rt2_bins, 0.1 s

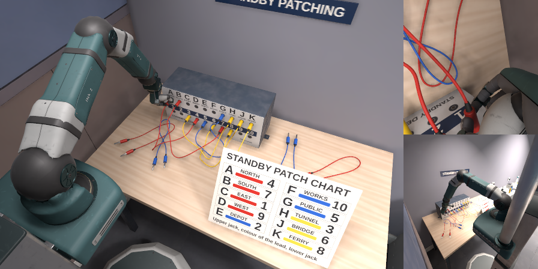R 678 112 131, 52 -49 -70, -3 81 -59, 2, tips 19 35 105, 18 58 108, 6 46 62. Base. Camera -69 -433 963, 58 30 -76, 42 -91 -5

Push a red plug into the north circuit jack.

0 129 128 128 128 126 130 254 128 128 128 128 128 128 128 128 128 128 128 128
